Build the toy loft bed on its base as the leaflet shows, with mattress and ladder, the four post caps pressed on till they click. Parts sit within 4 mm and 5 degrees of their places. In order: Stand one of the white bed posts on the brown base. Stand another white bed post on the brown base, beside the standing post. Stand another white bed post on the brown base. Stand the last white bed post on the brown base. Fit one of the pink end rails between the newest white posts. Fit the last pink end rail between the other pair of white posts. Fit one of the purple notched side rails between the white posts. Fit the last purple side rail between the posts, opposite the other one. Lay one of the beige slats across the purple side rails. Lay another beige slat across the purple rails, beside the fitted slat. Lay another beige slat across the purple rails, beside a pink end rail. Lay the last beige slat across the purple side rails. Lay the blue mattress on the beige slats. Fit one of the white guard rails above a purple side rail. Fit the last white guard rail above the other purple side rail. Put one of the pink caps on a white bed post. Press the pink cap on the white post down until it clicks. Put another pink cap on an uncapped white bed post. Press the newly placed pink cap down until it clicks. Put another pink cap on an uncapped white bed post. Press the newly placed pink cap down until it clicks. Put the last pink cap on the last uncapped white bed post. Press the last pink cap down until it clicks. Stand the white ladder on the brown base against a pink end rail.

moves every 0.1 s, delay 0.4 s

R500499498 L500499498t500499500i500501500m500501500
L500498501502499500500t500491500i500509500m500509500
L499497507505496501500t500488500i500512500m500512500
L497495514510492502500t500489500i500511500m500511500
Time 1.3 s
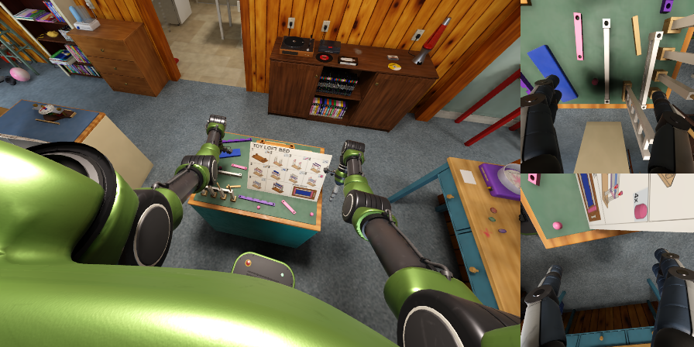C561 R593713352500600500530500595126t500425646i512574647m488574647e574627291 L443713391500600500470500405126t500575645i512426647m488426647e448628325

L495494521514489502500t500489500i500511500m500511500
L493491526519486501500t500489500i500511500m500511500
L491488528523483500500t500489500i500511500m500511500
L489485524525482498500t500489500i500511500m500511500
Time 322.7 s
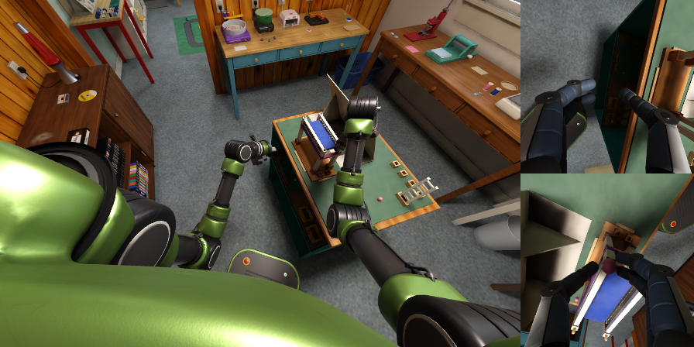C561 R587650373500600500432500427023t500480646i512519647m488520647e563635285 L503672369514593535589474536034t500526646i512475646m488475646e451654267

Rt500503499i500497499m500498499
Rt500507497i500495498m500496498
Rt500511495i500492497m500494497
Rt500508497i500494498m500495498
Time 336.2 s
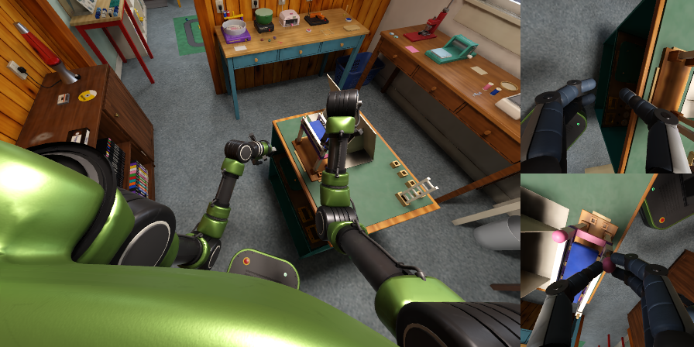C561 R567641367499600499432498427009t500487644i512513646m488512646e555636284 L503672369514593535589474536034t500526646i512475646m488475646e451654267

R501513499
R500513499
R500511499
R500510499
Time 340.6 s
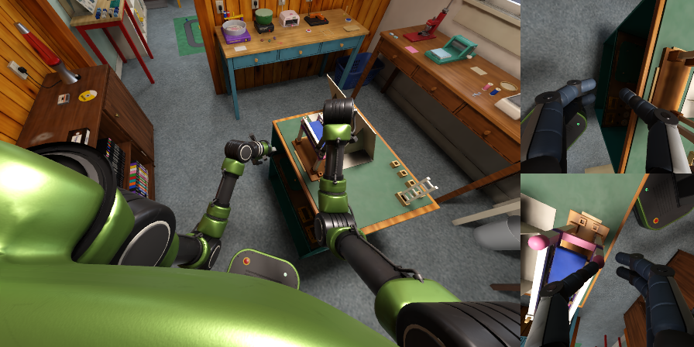C560 R563646363496600496433494426024t500479645i512520646m488520646e554638281 L503672369514593535589474536034t500526646i512475646m488475646e451654268

R507514506503500497500t500501498
R504516503503500498500
R502512501t500501499
hold
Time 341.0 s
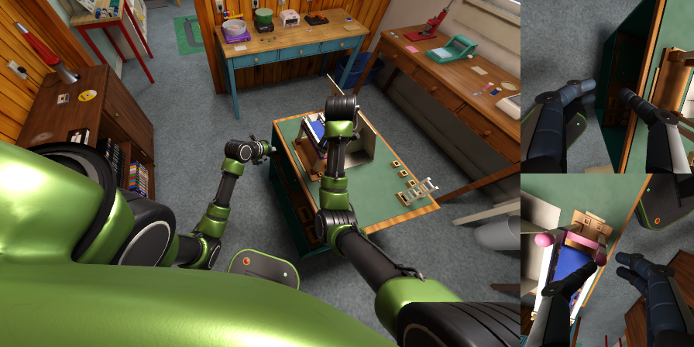C561 R565645365497600496433495426026t500477647i512520646m488520646e555637282 L503672369514593535589474536034t500526646i512475646m488475646e451654267

hold
Rt500504500i500497500m500497500
Rt500505500i500496500m500496500
Rt500505500i500496500
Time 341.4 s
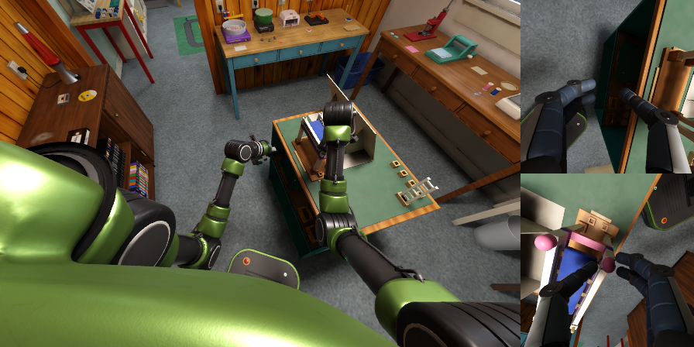C561 R567650366499600499433499426025t500478645i512520646m488520646e555639280 L503672369514593535589474536034t500526646i512475646m488475646e451654267

Rt500505500i500496500m500496500
Rt500505500i500496500m500496500
Rt500505500i500496500
Rt500501500i500495500m500496500
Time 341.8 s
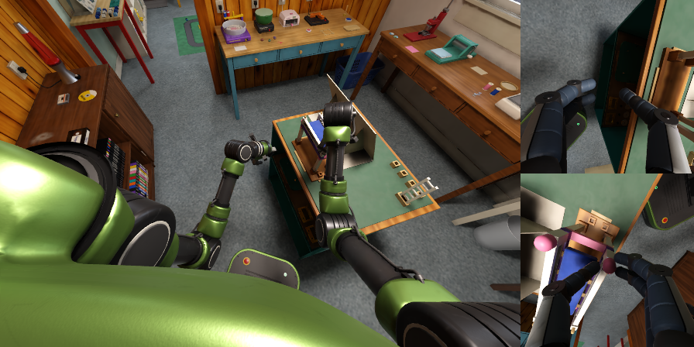C561 R567650366499600499433499426020t500481645i512518646m488518646e555639280 L503672369514593535589474536034t500526646i512475646m488475646e451654267

Rt500503499i500498500m500499500
Rt500506497i500496498m500496498
Rt500510495i500494497m500494497
hold
Ri500493498m500493498
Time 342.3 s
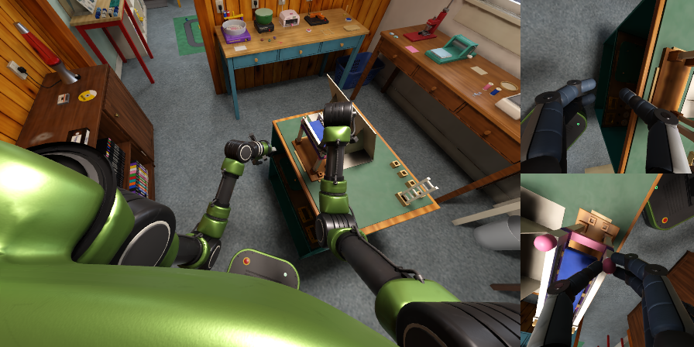C561 R567650366499600499433499426011t500486646i512513647m488514647e555639280 L503672369514593535589474536034t500526646i512475646m488475646e451654267

Rt500508497
Ri500493497
hold
hold
R500496499
R500494499
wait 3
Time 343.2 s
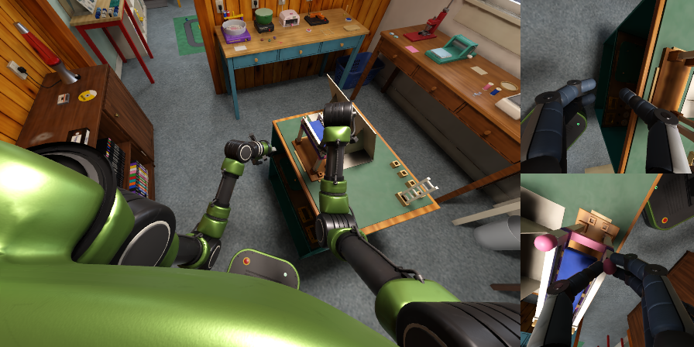C561 R567650366499600499433499426008t500488645i512512646m488513646e555639280 L503672369514593535589474536034t500526646i512475646m488475646e451654267

hold
hold
R500501498
R500503498t500506498i500495498m500495498
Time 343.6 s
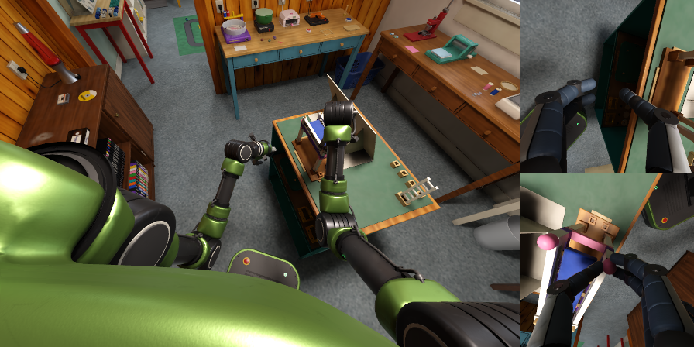C561 R567649366499600499433499426008t500487645i512512646m488513646e555639280 L503672369514593535589474536034t500526646i512475646m488475646e451654267

Rt500502499i500498499m500498499
Rt500499500i500501500m500501500
R500500499t500498500i500502500m500502500
Rt500497500i500503500m500503500
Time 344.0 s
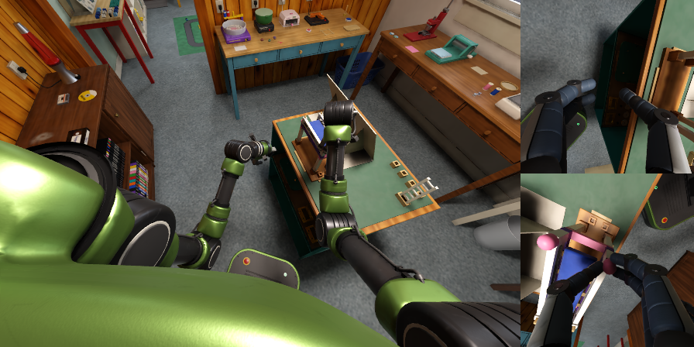C561 R567649366499600499433499426008t500487645i512512646m488513646e555639280 L503672369514593535589474536034t500526646i512475646m488475646e451654267

Rt500496500i500504500m500504500
Rt500495500i500505500m500505500
Rt500495500
hold
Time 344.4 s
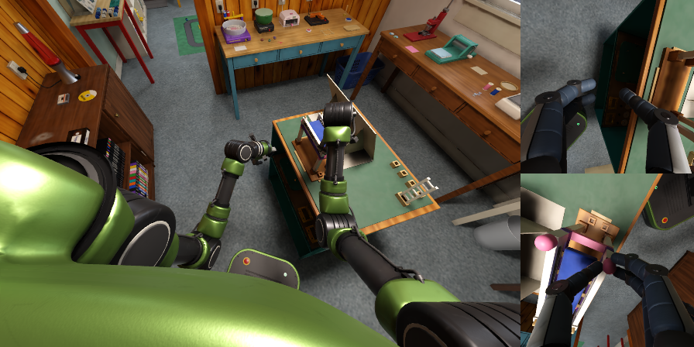C561 R567650366499600499433499426012t500485645i512514646m488515646e555639279 L503672369514593535589474536034t500526646i512475646m488475646e451654267

hold
Ri500501500
hold
hold
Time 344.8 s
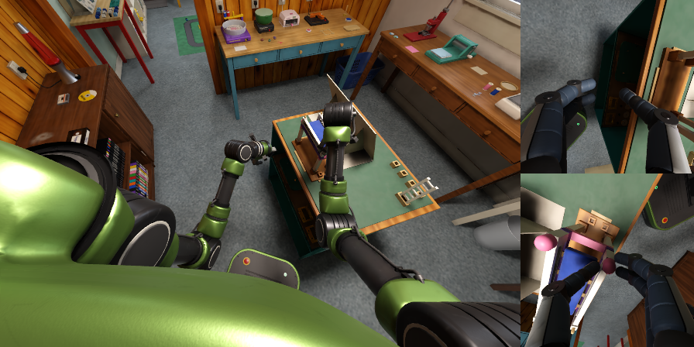C561 R567650366499600499433499426022t500480645i512519646m488519646e555639280 L503672369514593535589474536034t500526646i512475646m488475646e451654267

R500488499
R502478499t500498500i500502500m500502500
R507470497500501500500
R515471494500502500500
R529478488500504500500
R543485483500506500500
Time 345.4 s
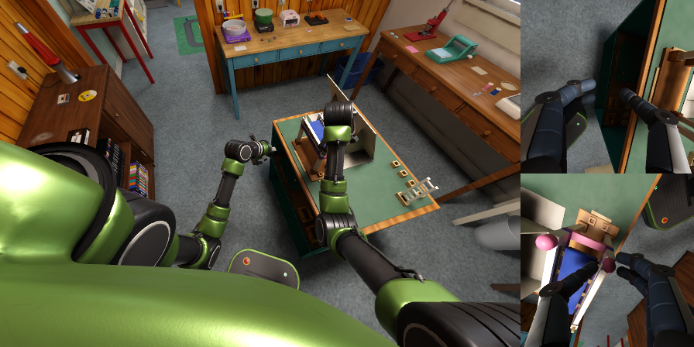C561 R567649366499600499433499426025t500478645i512520646m488520646e555639280 L503672369514593535589474536034t500526646i512475646m488475646e451654267

R555493479500508500500
R561498477500509500500
R563502475500510499500
R564503475500510499500
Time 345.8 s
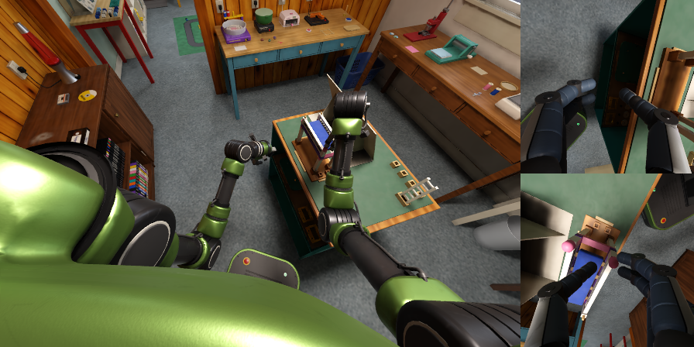C561 R573640364499600500430499428028t500477645i512522646m488522646e557636283 L503672369514593535589474536034t500526646i512475646m488475646e451654267

R563503475500510499500
R563502476500509499500
R563502476500509499500
R563502475500509500500
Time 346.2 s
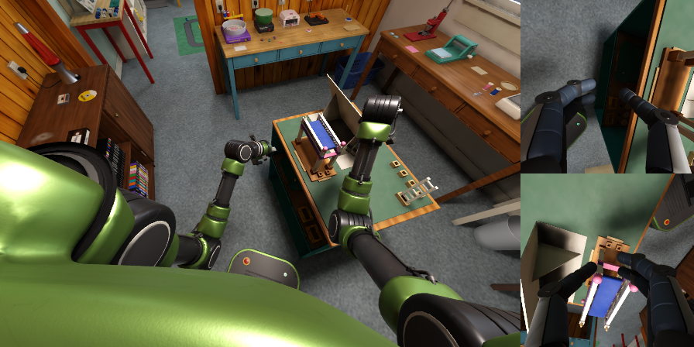C561 R590639358499600500424499435028t500477645i512522646m488522646e565637281 L503672369514593535589474536034t500526646i512475646m488475646e451654267

R563502475500510500500
R563502475500510499500
R563502476500510499500
R563502475500509499500
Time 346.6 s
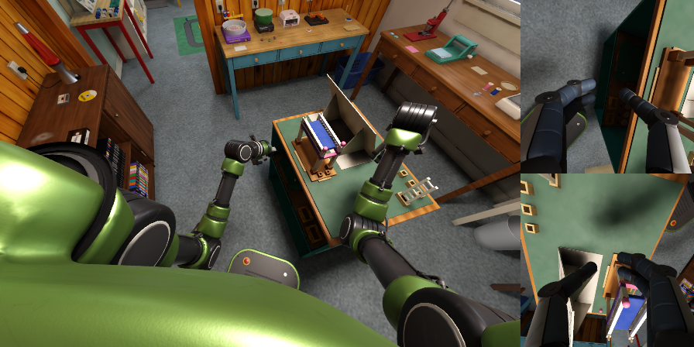C561 R615640349499600500417499445028t500477645i512522646m488522646e573638277 L503672369514593535589474536034t500526646i512475646m488475646e451654267

R563502475500509499500
R562502475500509499500
R560505477500509499500
R556508478500509499500
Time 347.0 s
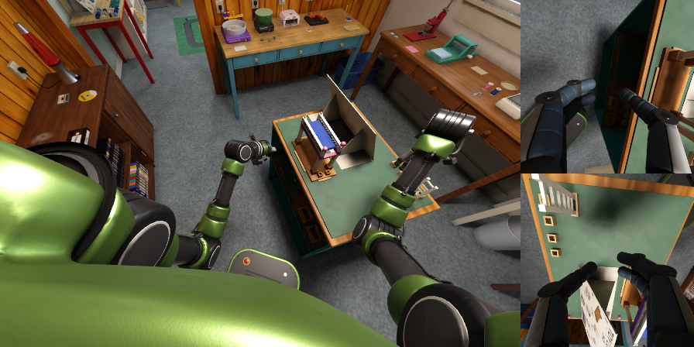C561 R636641341499600500411499455028t500477645i512522646m488522646e582637275 L503672369514593535589474536034t500526646i512475646m488475646e451654267

R544513483501507499500
R529515487501505499500
R514512493
hold
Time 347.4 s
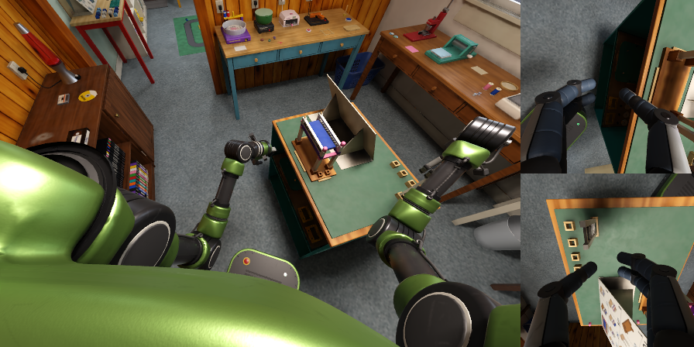C561 R657643333499600500407499464028t500477645i512522646m488522646e592634273 L503672369514593535589474536034t500526646i512475646m488475646e451654267

hold
R499499499
hold
hold
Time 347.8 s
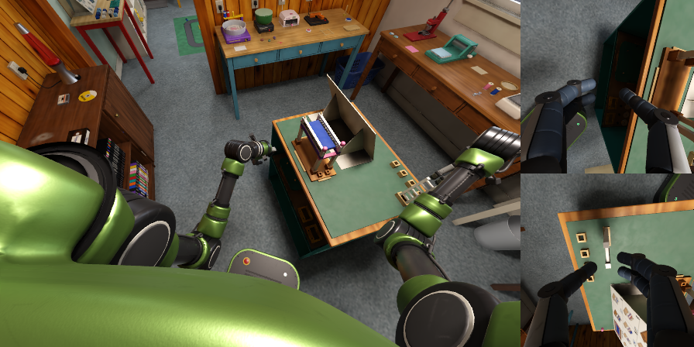C561 R667648329500600500405500470028t500477645i512522646m488522646e596633270 L503672369513593535590474536034t500526646i512475646m488475646e451654267

hold
hold
hold
R498498500
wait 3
R498507499t500503500i500496500m500496500
R498515500t500504500
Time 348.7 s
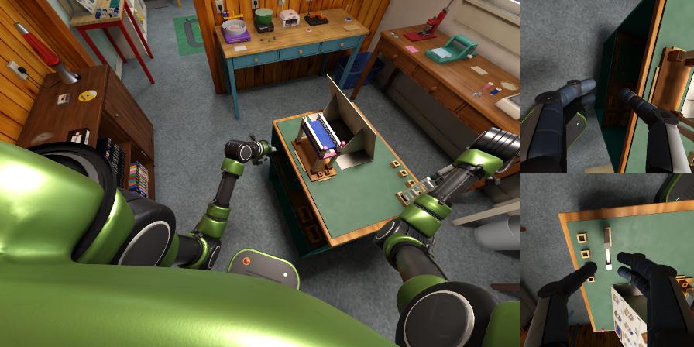C561 R667648329500600501405500470028t500477645i512522646m488522646e596633270 L503672369513593535590474536034t500526646i512475646m488475646e451654267

R497523500499501500500t500504500i500496500m500496500
R498524500m500498500
R498523499
R499519499t500503499i500498499m500498499
R499513499t500499500i500501500m500501500
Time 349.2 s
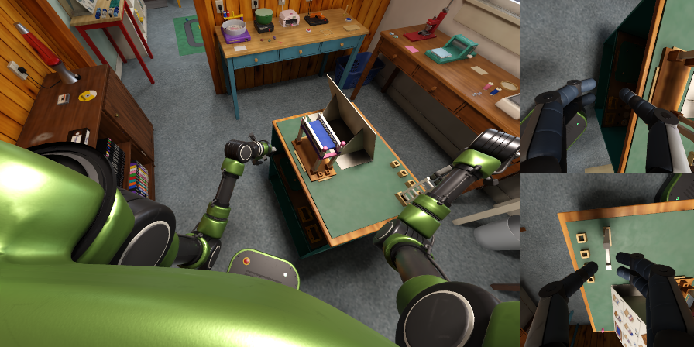C561 R667650330500600501405500470024t500479645i512520646m488520646e596634270 L503672369513593535590474536034t500526646i512475646m488475646e451654267

Rt500503499i500498499m500498499
Rt500506498i500495499m500495499
Rt500501501i500498501m500498501
Rt500502501i500497501m500498501
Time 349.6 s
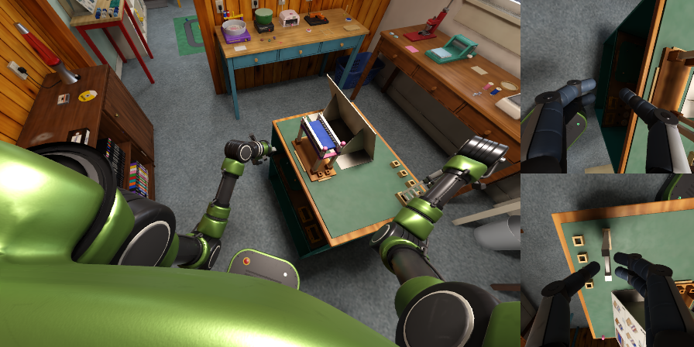C561 R667658330500600500404500470019t500482645i512517646m488518646e594635268 L503672369513593535590474536034t500526646i512475646m488475646e451654267

Rt500501502i500497501m500497501
Rt500503500i500495500m500496500
Rt500504500i500495500m500495500
Rt500505500i500495500m500495500
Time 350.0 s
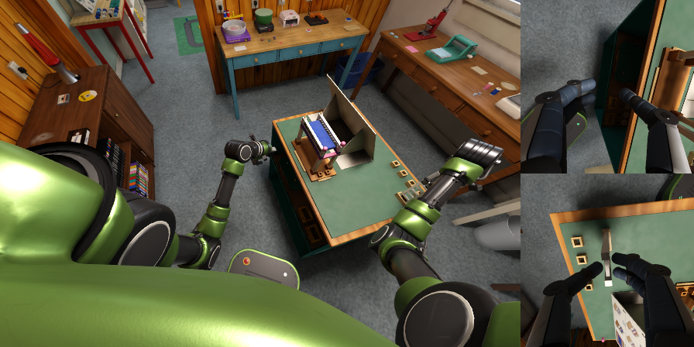C561 R667660330500600500404500470013t500485644i512515646m488515646e593636268 L503672369513593535590474536034t500526646i512475646m488475646e451654267

Ri500495500m500495500
Rt500501500i500499500m500499500
Rt500504498i500497498m500497498
Rt500508496i500494497m500495497
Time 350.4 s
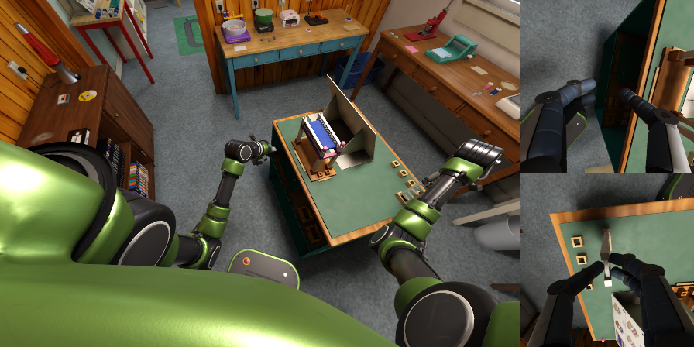C561 R667660330500600500404500470005t500488645i512510647m488511647e593636268 L503672369513593535590474536034t500526646i512475646m488475646e451654267

R499498499t500510495i500492496m500493496
R498491499t500509496m500493497
R498483499
R499475500
R499472500
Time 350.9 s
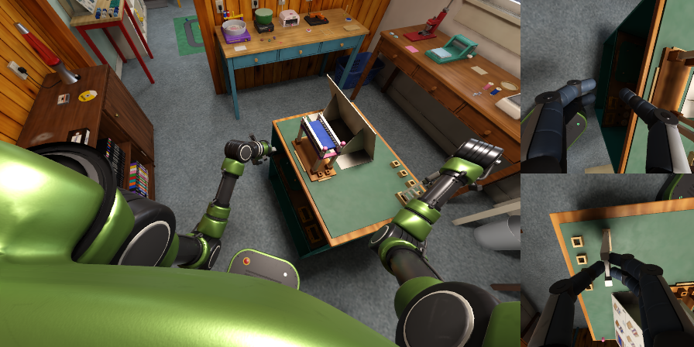C561 R667660330500600500404500470002t500490645i512509647m488509646e593636268 L503672369513593535590474536034t500526646i512475646m488475646e451654267

R499472499
R499476499
R499484499
hold
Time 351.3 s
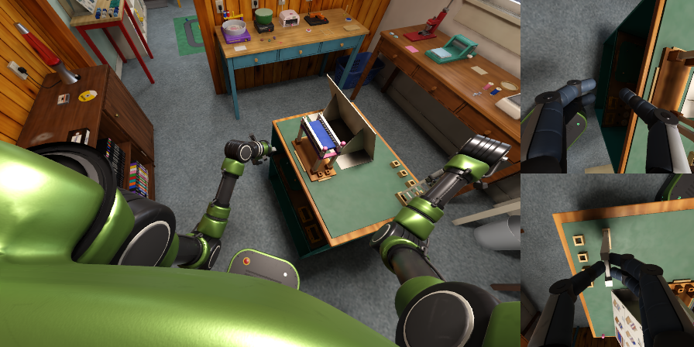C561 R667654330500600500404500470001t500490645i512508646m488509646e594635269 L503672369513593535590474536034t500526646i512475646m488475646e451654267

hold
hold
hold
hold
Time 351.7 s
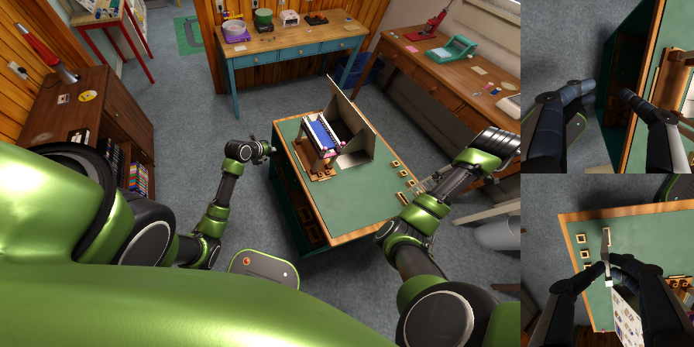C561 R667648330500600500404500470001t500490645i512508646m488509646e596633270 L503672369513593535590474536034t500526646i512475646m488475646e451654267

hold
R497489498501500500500
R494481496502500499500
R487478490504501496500
R477483483507501494500
R464488475511501491500
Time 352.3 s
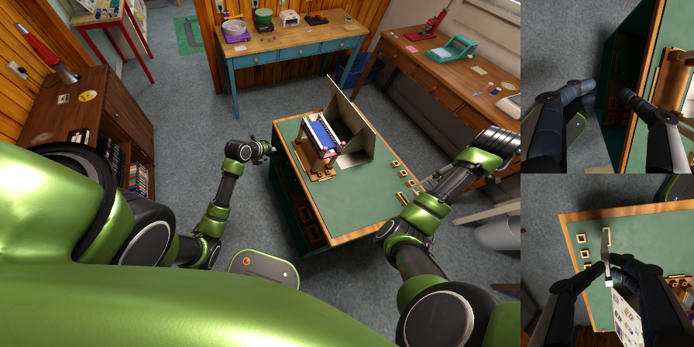C561 R667647330500600500404500470001t500490645i512508646m488509646e596633271 L503672369513593535590474536034t500526646i512475646m488475646e451654267

R455492469514502489500
R451494467515502488500
R453494467514502488500
R461495472512502490500
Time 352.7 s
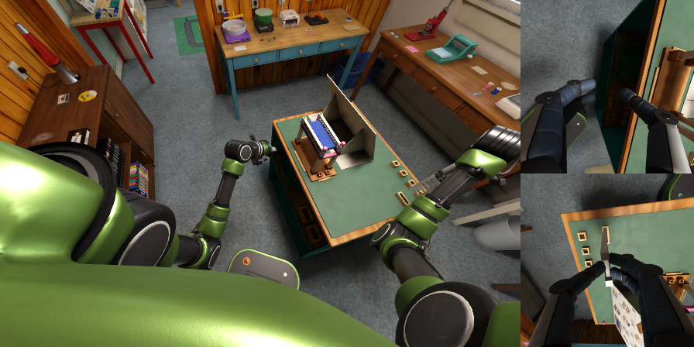C561 R662641326505600505404506471001t500490645i512508646m488509646e594635269 L503672369513593535590474536034t500526646i512475646m488475646e451654267

R470497479509501493500
R482498488
R492499494503500498500
hold
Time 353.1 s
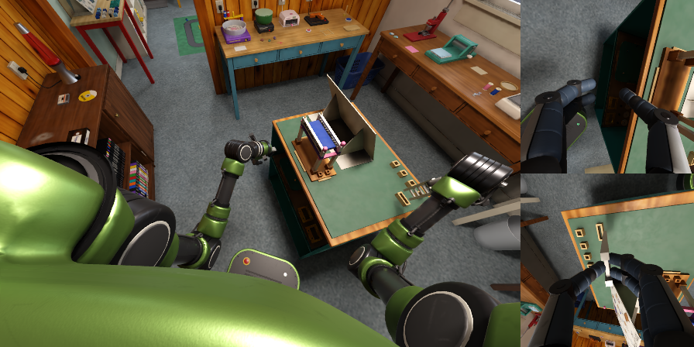C561 R647639316519596522406524476001t500490645i512508646m488509646e579647255 L503672369513593535589474536034t500526646i512475646m488475646e451654267

R499500499500500500500
R499499499
hold
hold
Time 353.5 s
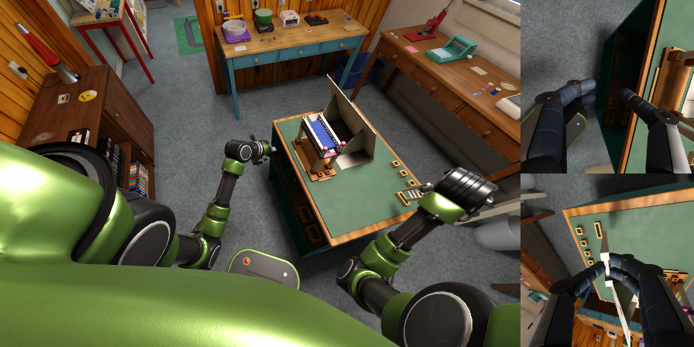C561 R642638313524593528407531478001t500490645i512508646m488509646e570651247 L503672369513593535589474536034t500526646i512475646m488475646e451654268

hold
hold
R500500499
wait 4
B501502499
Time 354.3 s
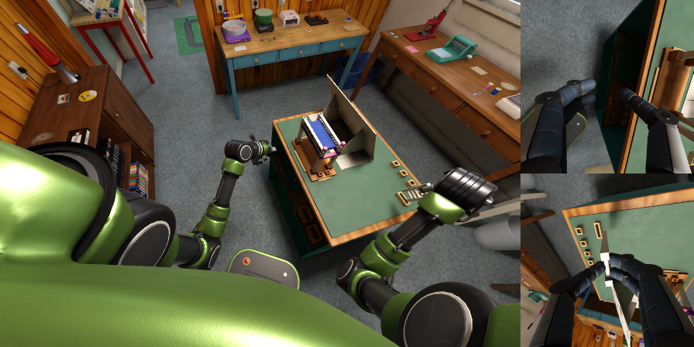C561 R642638312524593528407530478001t500490645i512508646m488509646e570651246 L503672369513593535589474536034t500526646i512475646m488475646e451654267

B502505497
B503508494
B504512491
B505516489
B506519486
B507522484
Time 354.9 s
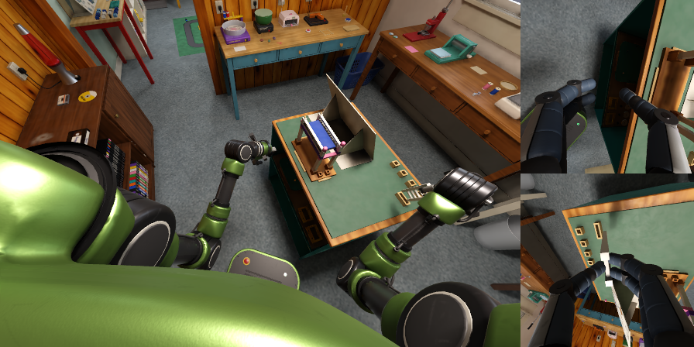C560 R642639313524593528407530478001t500490645i512508646m488509646e569651247 L503672369513593535590474536034t500526646i512475646m488475646e451654268

B509525481
B510528479
B511532477
B512535475
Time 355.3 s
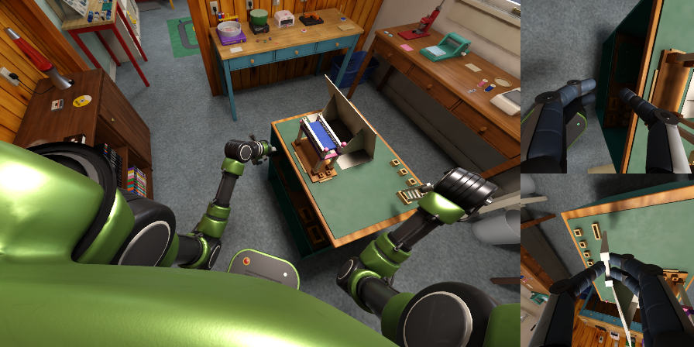C560 R642639313524593528407530478001t500490645i512508646m488509646e569651247 L503672369513593535590474536034t500526646i512475646m488475646e450654269

B513538472
B514540470
B516543468
B517546466
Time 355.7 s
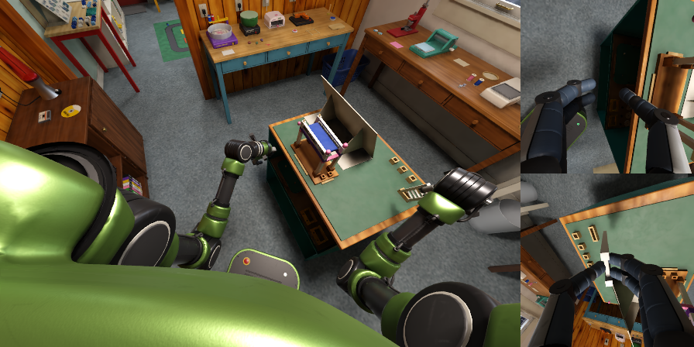C560 R642639313524593528407530478001t500490645i512508646m488509646e569651247 L503672369513593535590474536034t500526646i512475646m488475646e450654268

B518549464
B518552462
B519554460
B520556458
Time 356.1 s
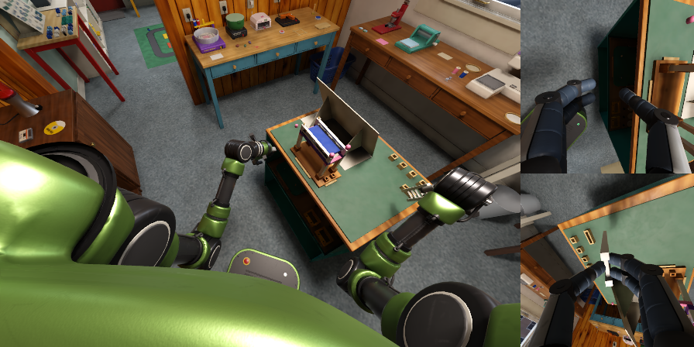C560 R642638313524593528407530478001t500490645i512508646m488509646e570651247 L503672370513593535590474536034t500526646i512475646m488475646e451654268

B522558457
B523560456
B523562454
B524563453
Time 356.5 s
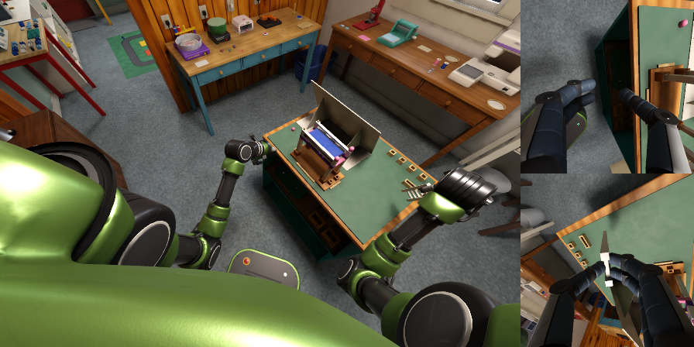C560 R642639313524593528407530478001t500490645i512508646m488509646e570651246 L503672369513593535590474536034t500526646i512475646m488475646e451654268

B524565452
B525566451
B525568449
B526569449
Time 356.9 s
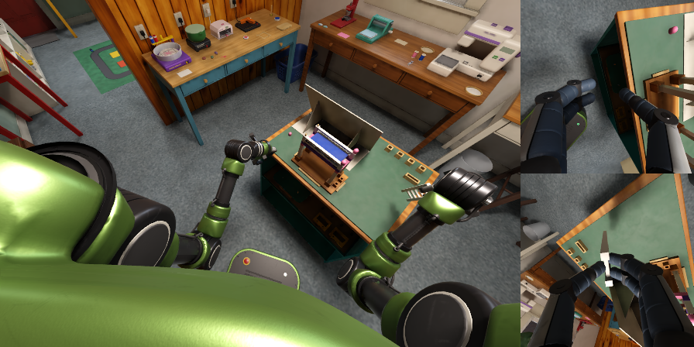C560 R642639313524593528407530478001t500490645i512508646m488509646e570651247 L503672370513593535590474536034t500526646i512475646m488475646e451654268

B526570448
B527570448
B527571447
B527572447
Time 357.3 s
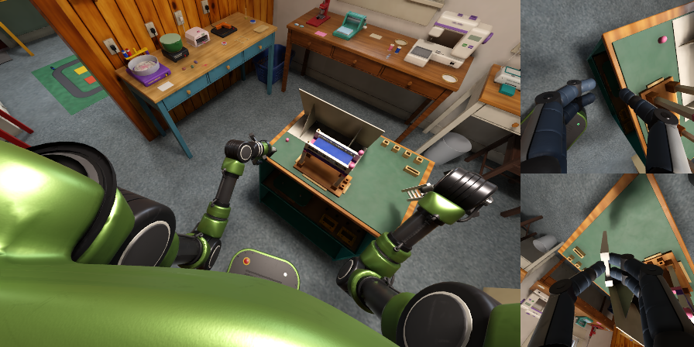C560 R642638313524593528407530478001t500490645i512508646m488509646e570651247 L503672370513593535590474536034t500526646i512475646m488475646e451654268

B527572446
B528572446
B528572446
B527572447
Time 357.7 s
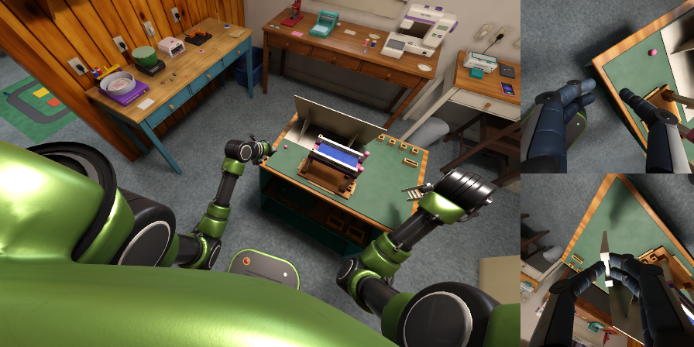C560 R642638313524593528407530478001t500490645i512508646m488509646e570651247 L503672370513593535589474536034t500526646i512475646m488475646e451654268

B527571447
B527571447
B526570448
B526570449
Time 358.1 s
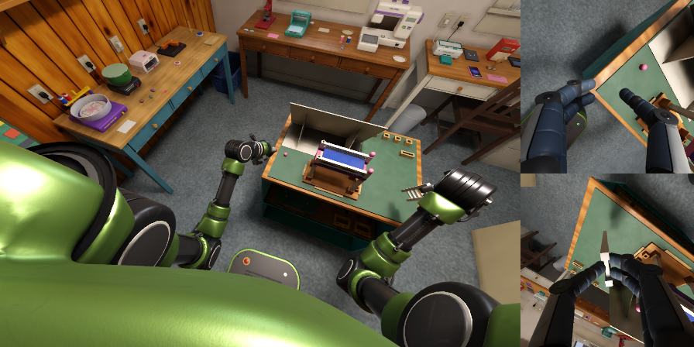C560 R642638313524593528407530478001t500490645i512508646m488509646e570651247 L503672370513593535589474536034t500526646i512475646m488475646e451654268

B526569449
B526567450
B525566451
B524565452
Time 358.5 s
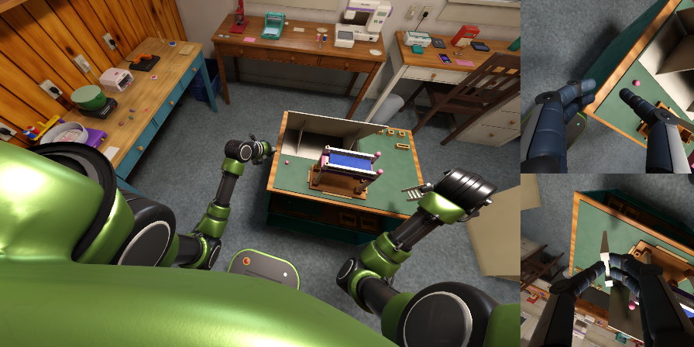C561 R642638313524593528407530478001t500490645i512508646m488509646e570651246 L503672369513593535589474536034t500526646i512475646m488475646e451654268

B523563453
B523561454
B522559456
B521557458
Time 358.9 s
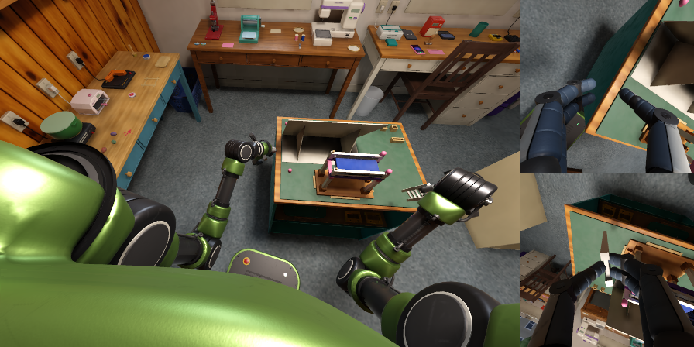C561 R642638313524593528407530478001t500490645i512508646m488509646e570651246 L503672369514593535589474536034t500526646i512475646m488475646e452654268

B520555459
B519553460
B518551463
B517548465
